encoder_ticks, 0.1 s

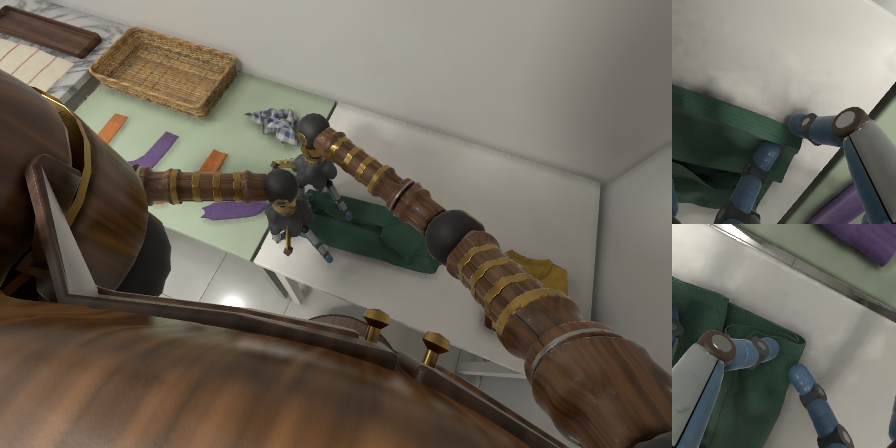R joints -19 43 -60 61 40 -86 88, 539 281 25, -5 4 -100, 94 -33 -6, 22, tips 0 -21 179, 146 0 157, 0 20 178, -145 0 158. L joints 82 60 -134 125 36 -78 42, 396 287 25, 6 4 -100, -94 34 -4, 22, tips 0 21 179, 146 0 157, 0 -21 179, -146 0 158. Torso joints 495. Base. Camera 91 27 916, 38 15 -91, 37 -93 0
1836,2541,1368,2747,2502,1065,3044,22,0,-21,179,146,0,157,0,20,178,-145,0,158,2981,2736,522,3472,2452,1157,2525,22,0,21,179,146,0,157,0,-21,179,-146,0,158,495,0,0,2048

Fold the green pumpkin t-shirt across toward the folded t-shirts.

1833,2541,1369,2742,2502,1068,3042,22,0,-21,179,146,0,157,0,21,179,-146,0,158,2981,2735,520,3470,2451,1160,2524,22,0,21,179,147,0,158,0,-21,179,-146,0,157,495,0,0,2048
